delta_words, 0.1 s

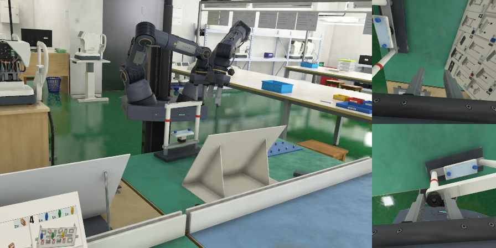R 96 341 1789, 0 100 0, -85 0 -52, 36. L 143 306 1570, -16 98 -14, 65 0 -76, 36. Base. Camera 1389, 2 26 96, 100 -7 0

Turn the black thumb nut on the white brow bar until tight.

R down 1 ccw 27 L right 0 tipaway 0 B500500500
